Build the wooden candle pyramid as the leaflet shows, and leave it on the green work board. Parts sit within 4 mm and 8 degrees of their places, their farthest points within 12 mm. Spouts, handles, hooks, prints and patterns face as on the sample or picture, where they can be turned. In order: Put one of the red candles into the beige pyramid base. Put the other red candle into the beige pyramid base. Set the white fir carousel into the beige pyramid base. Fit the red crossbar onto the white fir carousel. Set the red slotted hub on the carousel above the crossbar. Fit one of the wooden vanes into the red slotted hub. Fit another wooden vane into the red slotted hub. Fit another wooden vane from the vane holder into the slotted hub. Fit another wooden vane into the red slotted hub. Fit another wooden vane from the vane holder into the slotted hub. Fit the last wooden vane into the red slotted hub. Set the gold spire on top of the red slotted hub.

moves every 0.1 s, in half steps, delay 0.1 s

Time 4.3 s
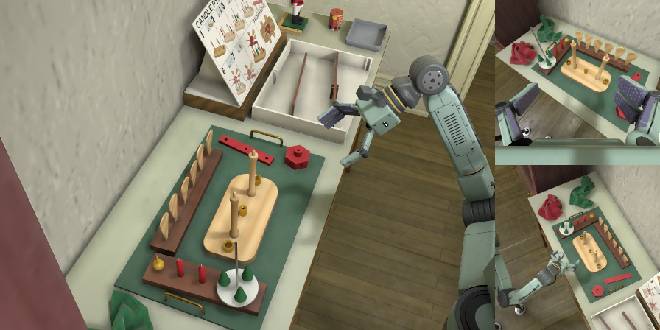C548 R551710455426565482477502597120e641739428

hold
R500494500
R500482500e500482500
R500470500e500470500
R500470500e501468499
R500480500
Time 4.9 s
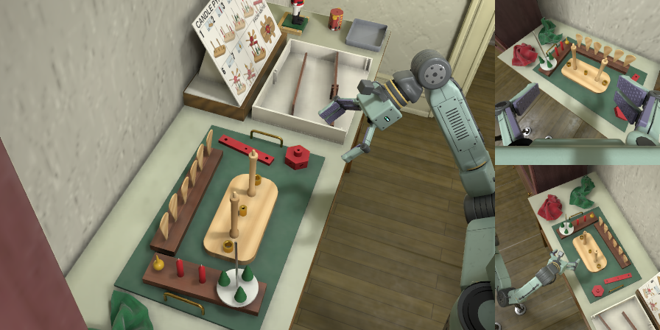C548 R551706455426565482477502597120e641736428

hold
R500500500
hold
hold
B497502500
B489509500
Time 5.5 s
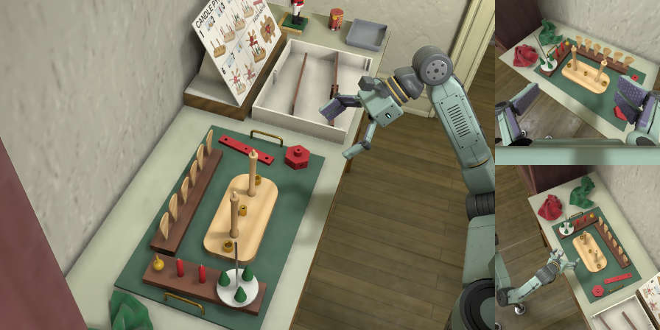C548 R551704454426565481477502597120e641733428

B478519500
B467527500
B461532500
B459534501
B461532501
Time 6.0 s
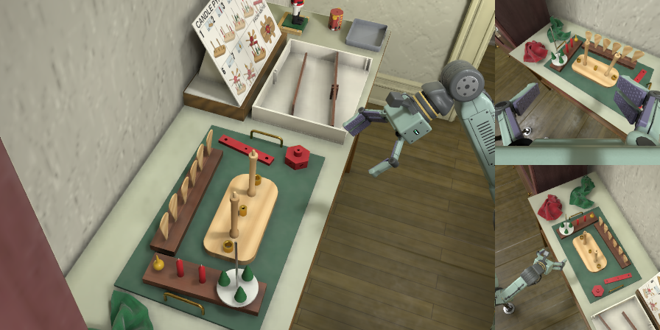C548 R565704441426565481477502597120e653733416

B468526500
B478518500
B489509500
hold
hold
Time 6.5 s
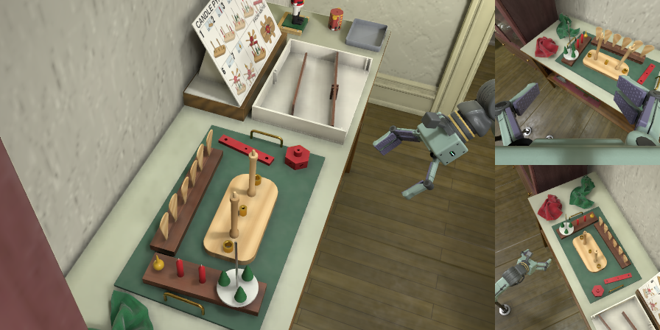C548 R577704428426565482477502597120e667733402

hold
hold
hold
hold
R487506498501496499460e503490500
R472514496501492499460e501484501
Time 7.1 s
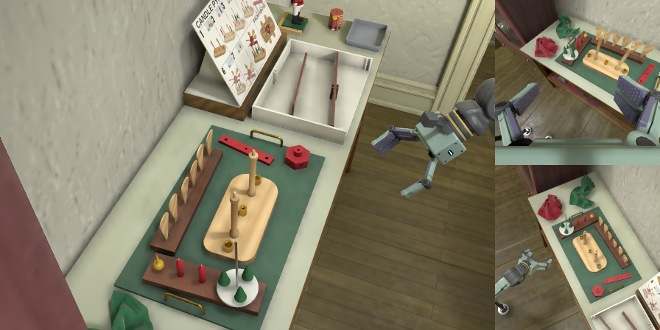C548 R576704429426565481477502597120e666733403

R447522492502486496460e480482511
R425528490503482494460
R409526487504478493460
R404518488504480493460
R400510489506482492460
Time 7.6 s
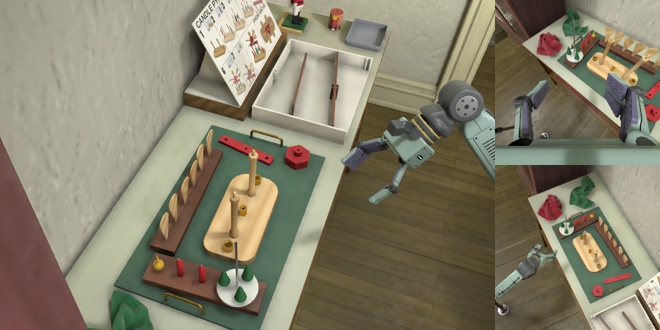C548 R558710426434569472462501592085e653728408

R399506488507482493460e413462518
R399506488507482493460e415462514
R401504488506484495465e415462505
R403504489506486495500
R403506489509486495500
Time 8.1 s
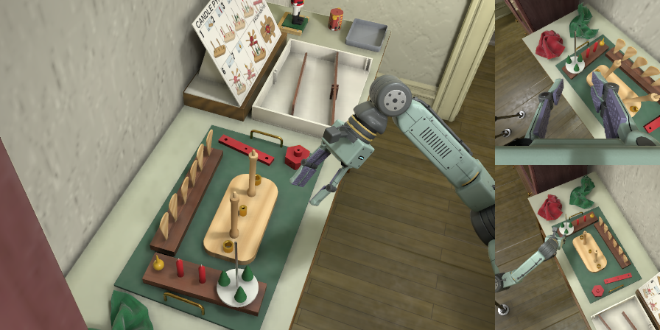C548 R531712423444575465446500584040e628717411

R401512488509484495500
R406520487507486493500
R410528485507486493500
R414538484509484495500e413480471
R419550483509484495500e419486469
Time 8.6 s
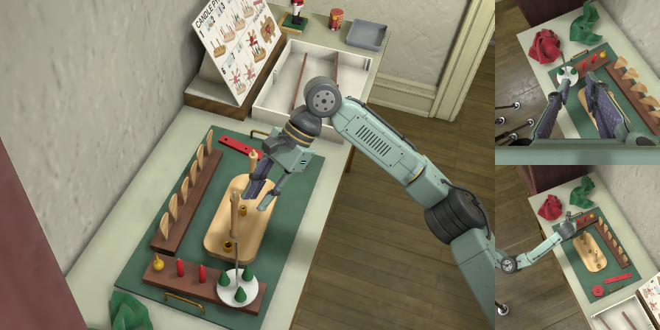C548 R505717419455581462434499575027e600710405

R427562483507486493500
R443574482506486495500
R454584483506486495500
R467586485504488496500
R475586485504488496500
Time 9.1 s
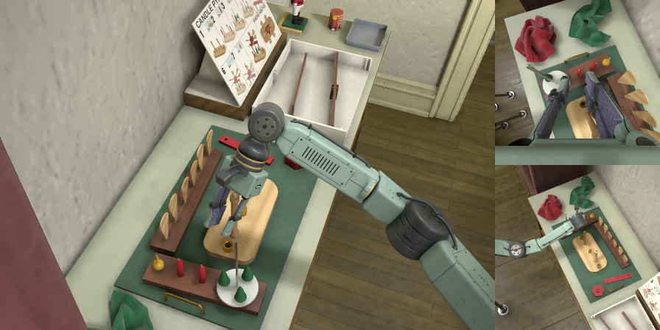C548 R488736414466585461423499564027e583714397

R486576488503490497500
R492562488502492496500
R496544493e496514498
R497526497500498500500
R500510500500498500500
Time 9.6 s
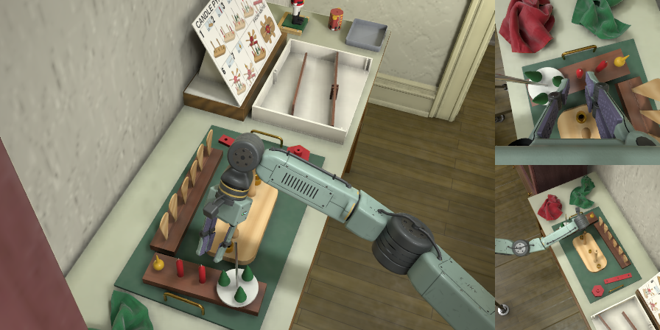C548 R485753411471587460419501559027e581720396

R500502500
hold
hold
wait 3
R496510496
R490520493
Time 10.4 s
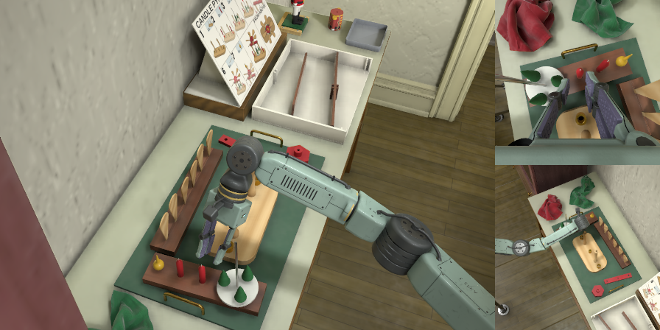C548 R485754411472587459418500558027e581721396

R483534488499500501500
R481542485
R484544482
R485540481
R489530485
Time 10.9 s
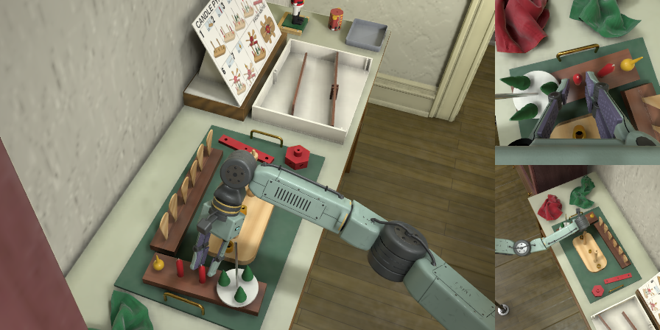C548 R481763408471586459418501558027e579726394

R495518491
R497508497
R499502499
hold
R500500500500500503473
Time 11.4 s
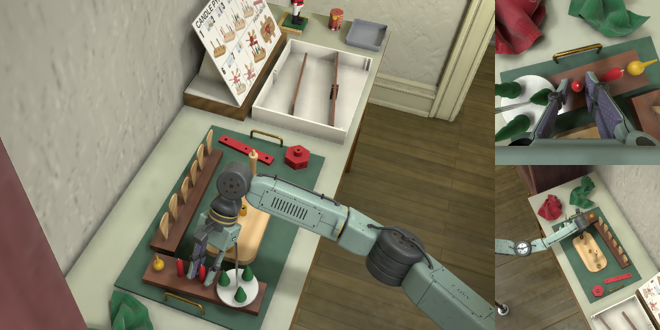C548 R479768406471586459418500558027e578729394

hold
R501500501500500500500
hold
hold
hold
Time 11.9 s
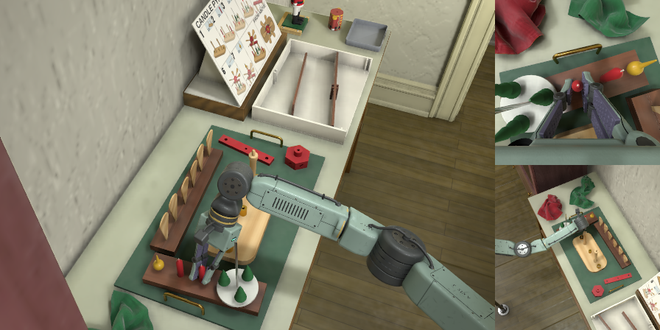C548 R479768406470586459418500558015e579729394

hold
hold
hold
hold
R500494500
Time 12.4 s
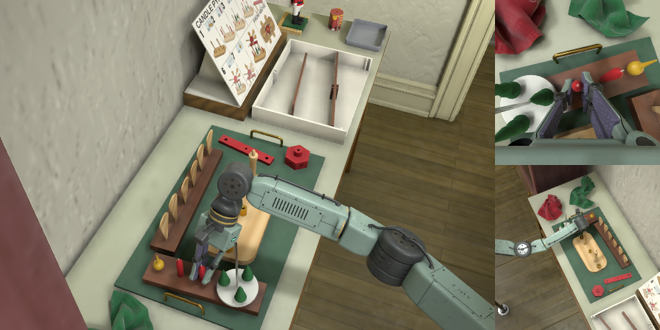C548 R479768406471586459418500558014e579729394

R500486500
R500472500
R499458501503500500500
R501440507508498500500e500460500
R505428514515496502500e504448504
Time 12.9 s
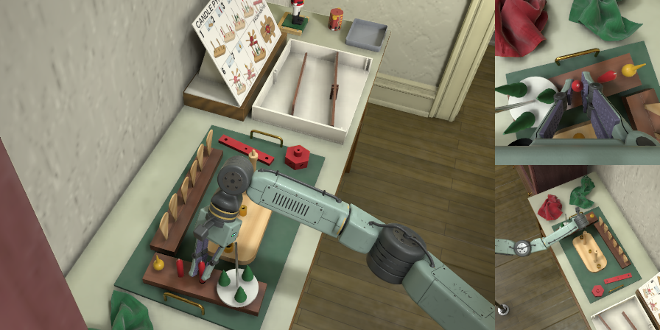C548 R479761406470587460418499558014e578724394

R512412524524494505500
R517410530531492507500
R524418532536490510500
R529434528535488511500
R529450525535488511500e557474526
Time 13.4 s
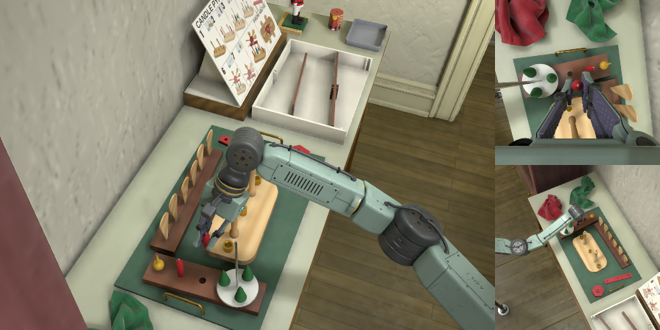C548 R483740412468592480416481550014e584713397

R528466521534488513500e560482526
R525476518534488513500
R522482515534490513500
R517488512535490511500
R514492509535488511500
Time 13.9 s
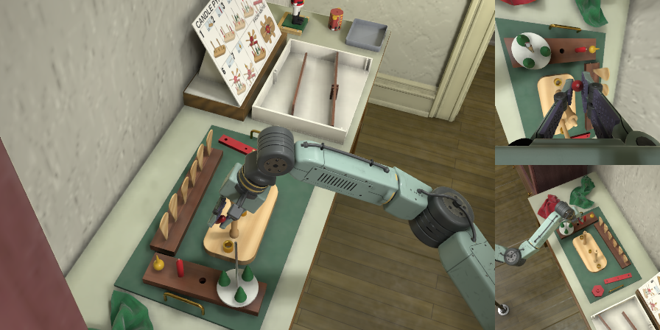C548 R490730418457590507415457530014e600709404

R512494508535488514500
R512494508535490514500e550498513
R510494507535490514500
R508496506536488513500
R507498504535488511500
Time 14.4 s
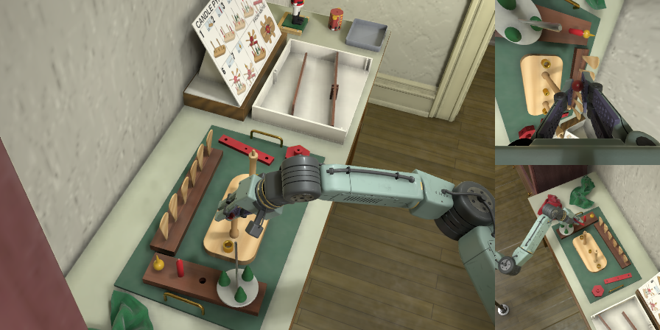C548 R494728420445578530419441505014e613710408

R506498503534488513500
R506496503534488513500e535510506
R504496504535488511500
R503498503535488511500
R504500502536486513500e537520504
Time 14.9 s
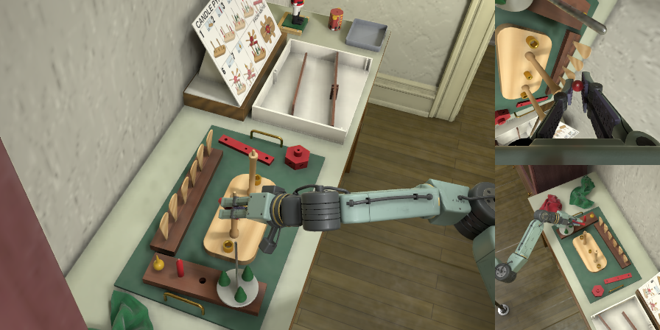C548 R495727421432555547429436472014e625714410

R504498502534486513500
R504498502534486513500e531520501
R501498501535486511500
R501500501536486510500
R503500500535484508500
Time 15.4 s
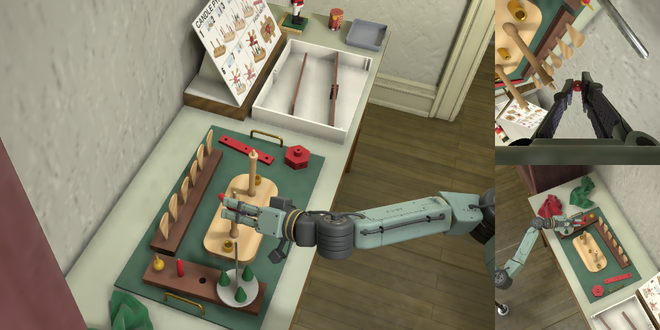C548 R496727422421533552440442445014e632718411

R503498500535484508500
R503498500534484510500e527532497
R501500499535484508500
R503500500535484508500
R503500500535482506500
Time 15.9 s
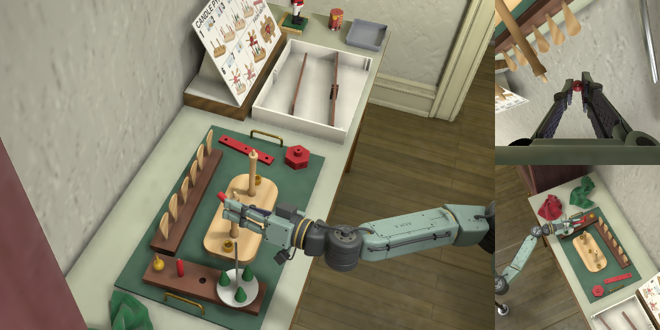C548 R497727421412510547454460421014e639727410

R501498501535482506500
R501500499535484506500e520534492
R501502499537484504500
R501500499535484503500
R501500499534482501500
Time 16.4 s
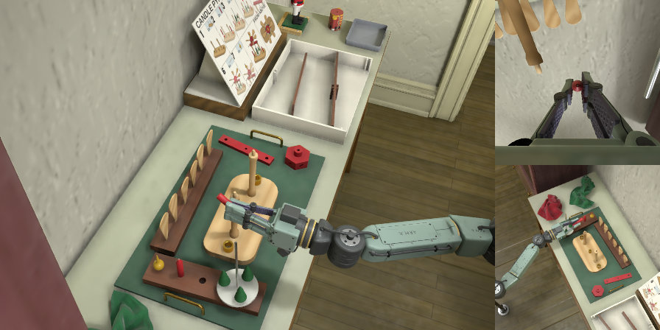C548 R497727421406492532469488406014e645737408

R500500500534482501500
R501500499535484500500
R501500499535484500500
R501500499535484500500
R501502499537484499500
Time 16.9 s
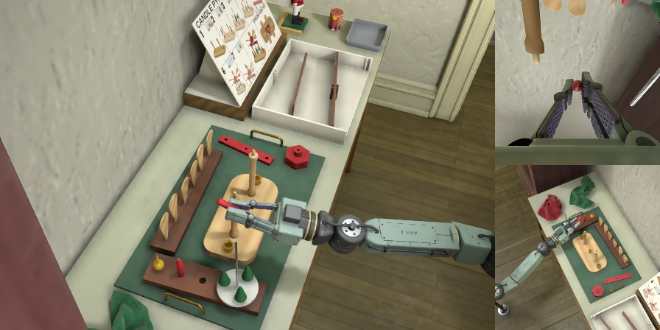C548 R498727421402484510486524404014e647749405

R500502497537484499500
R500502497535484497500
R500504497534484496500
R501502499534484496500
R501504499537484496500
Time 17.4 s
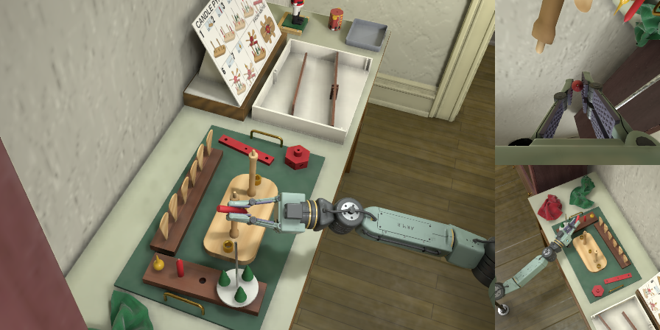C548 R498728420401487490501555416014e644753404

R501504499536486494500e484496504
R500504497534486493500
R500506497536486491500
R500506497536486491500
R500508497534486490500
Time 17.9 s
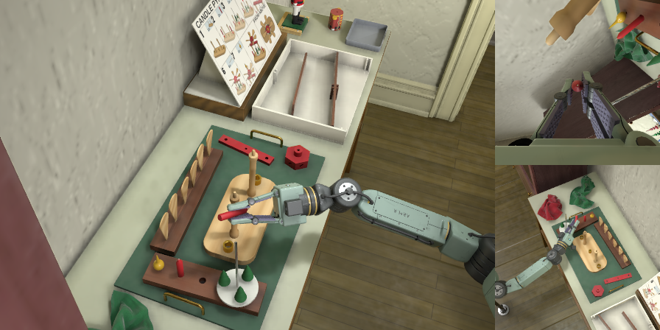C548 R498729420403497475514577438014e641750406

R501508499536488489500
R501508499536488489500
R500510497536488489500
R500512497534490487500
R500512497534492487500
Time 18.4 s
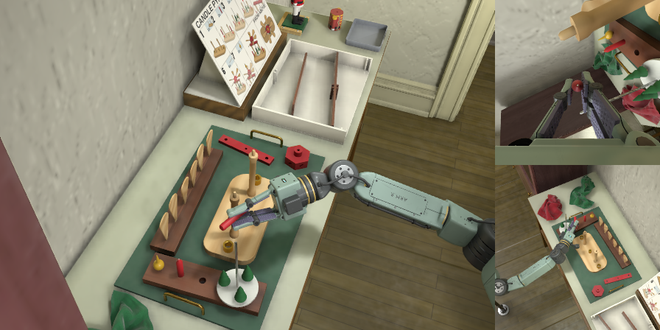C548 R498731419408518465529591470014e637740409

R500512497536492486500
R499514499536492486500
R499516499536492486500
R499516499535492484500
R500516500535494484500
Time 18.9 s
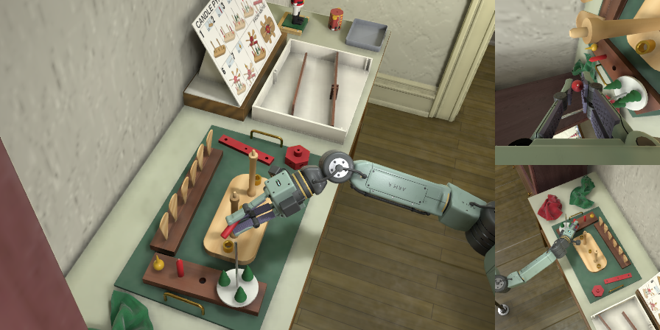C548 R498735418414540468542591504014e635727410

R500518503535494484500
R497520503536494483500
R496520504536494483500
R497520503535496481500
R498522507535496481500
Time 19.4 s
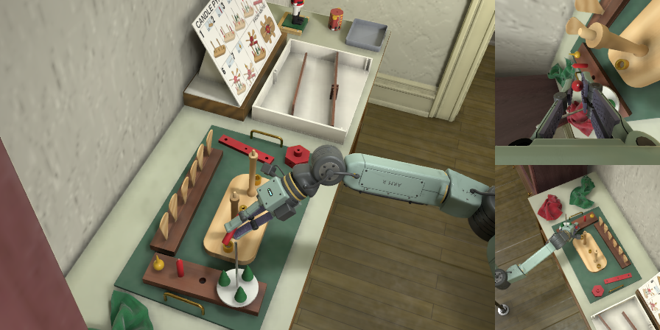C548 R497740419424562480553577535014e632714410

R496522507533496480500
R496524507533496480500
R495524510533496480500
R495524513533498477500
R495524513533498477500
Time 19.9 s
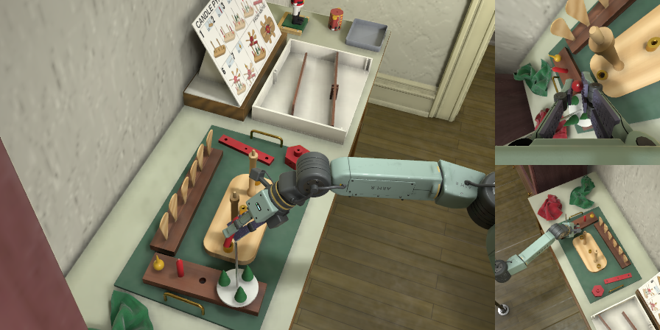C548 R496747421439579502564548560014e622697407

R495526513532498476500
R495528515532500476500e451474483
R494528517532500476500e451496488
R495526515528500477500e454506491
R495516510517500486500e469500493
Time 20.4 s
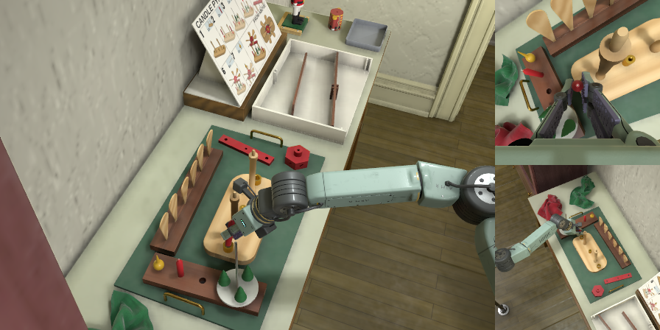C548 R495754425456586524570516570014e612692404

hold
hold
R500500500500500500500
R500500500
hold
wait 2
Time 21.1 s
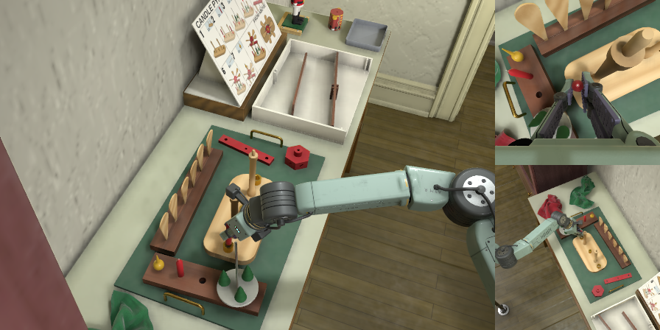C548 R495756426461587531571506570014e608692403

R499502501503500497500
R499506501506500497500
R499508501507500496500
R499510501507500496500
R499510501
R500512500
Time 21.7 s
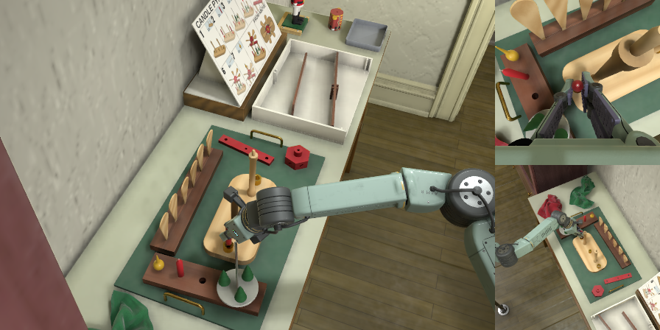C548 R494758427464586536571501571014e606692402

R500514500
R500514500
R499518501
R500522500
R500528500
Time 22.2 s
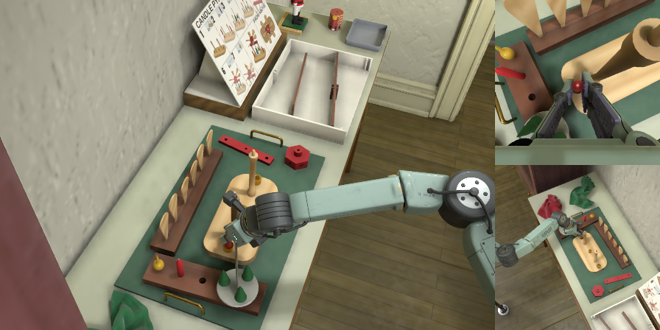C548 R494761427464586536571500571014e605693402

R499532501
R499532501
R499528501
R499522501
hold
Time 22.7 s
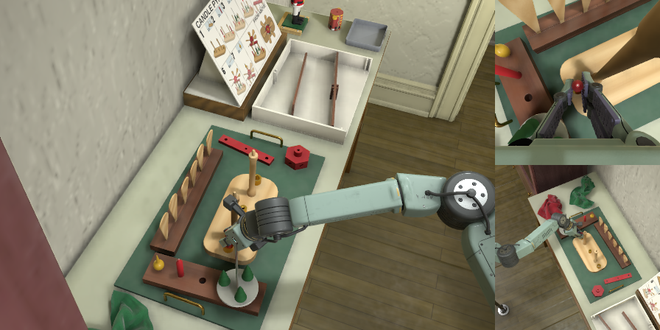C548 R494764427463586536571500571014e605695403

hold
R501510501
R501500501499500499515
R500498500
R500498500
hold
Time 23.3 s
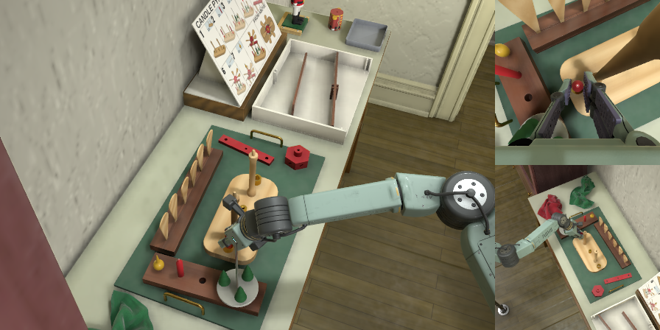C548 R494764427464586536571500571025e605694403

hold
hold
R504490496
R510478490
R518458484e521490502
R525444480500502500500e530496505
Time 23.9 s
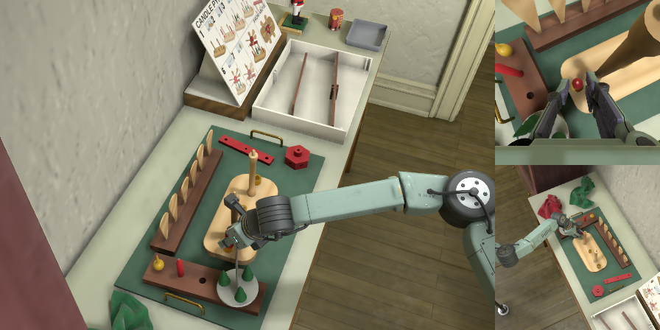C548 R496760425464586536571500571029e608692403

R530432483503502500500e538500508
R530420483506502503500e539502510
R519414479505504506500e525496504
R502412476508504506500e504494499
R473418471510504507500e473494492
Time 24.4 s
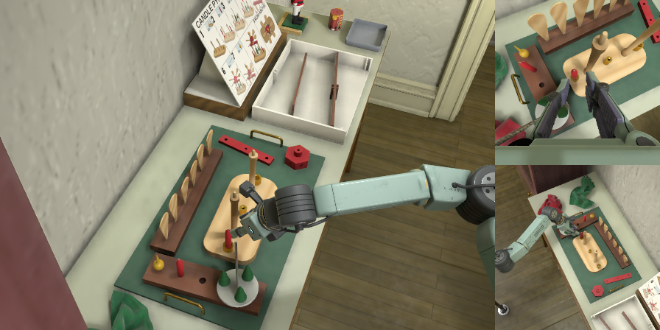C548 R502742421462584540572500569029e615692404

R447432467510506507500e447490484
R431456463511508506500e423506482
R421478462511508506500e414516478
R416506463510506507500e416510471
R421526465510506507500e425510469
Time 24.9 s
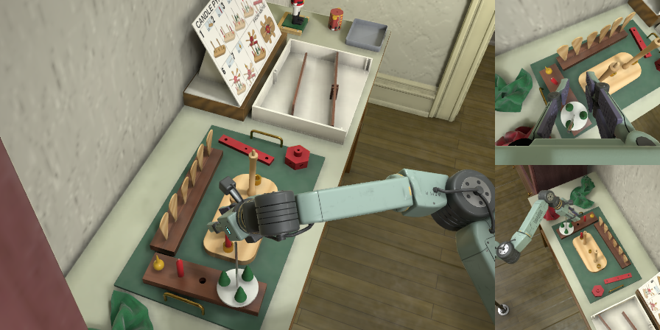C548 R488726411460577549576498565029e600692400

R432550465508508509500
R446572468508508509500
R466588475507506507500
R484592480504506507500
R499586487503504506500
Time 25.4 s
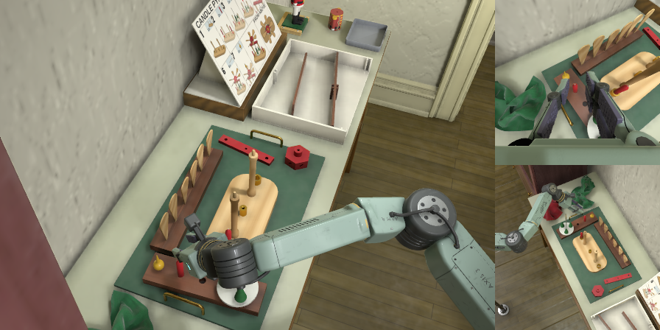C548 R472741403459571557580499559029e583699394

R507570493501502504500
R510548496503502503500
R506526497501502501500
R503514497
hold
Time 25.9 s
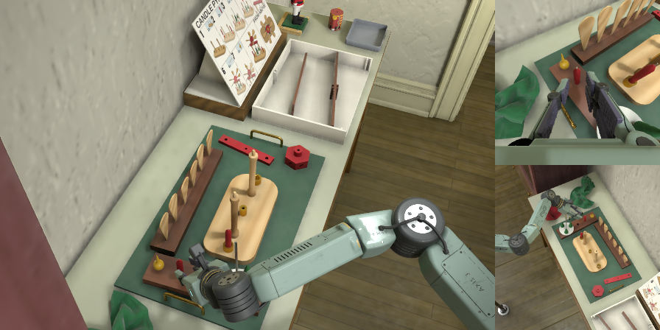C548 R472757401458568560582500557029e582706395

hold
hold
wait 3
R496506507
R491512514
R485522519501500501500
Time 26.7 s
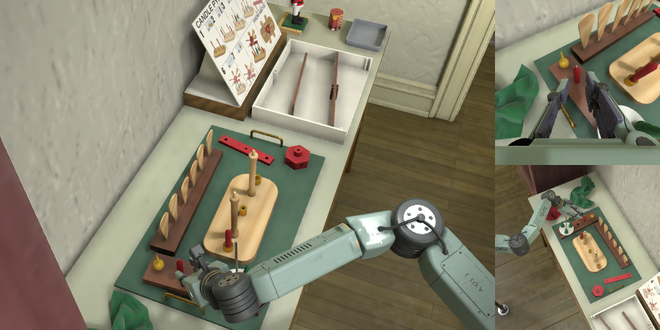C548 R472758401458568560582501557029e582707395

R481528526
R481532526
R482528525
R488520517
R493512510
